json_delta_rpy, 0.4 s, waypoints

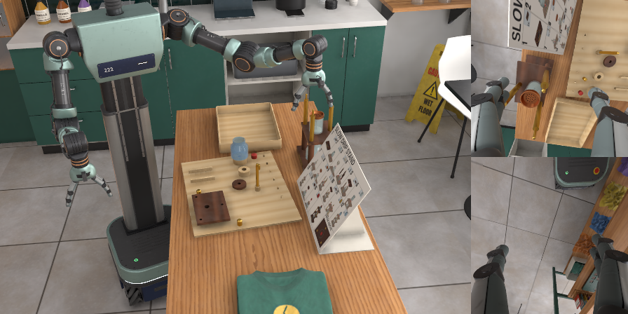R 457 -274 117, 0 0 -100, 0 100 0, 126, tips 0 -75 146, 12 74 147, -12 74 147. L 554 598 324, 1 0 -100, -19 -98 0, 126, tips 0 73 146, 12 -71 147, -12 -73 147. Base. Camera 2020 -338 1230, -77 32 -55, 41 91 -4

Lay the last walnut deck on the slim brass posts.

{"right": {"position": {"x": 0.7, "y": -0.8, "z": -0.6}, "rotation": {"roll": 0.1, "pitch": 0.0, "yaw": 0.0}}, "left": {"position": {"x": 52.6, "y": -123.9, "z": -40.9}, "rotation": {"roll": -0.4, "pitch": 0.2, "yaw": -0.5}, "thumb": {"thumb_x": 0.0, "thumb_y": 2.0, "thumb_z": 0.0}, "index": {"index_x": 0.0, "index_y": -3.7, "index_z": 0.0}, "middle": {"middle_x": 0.0, "middle_y": -1.2, "middle_z": 0.0}}}
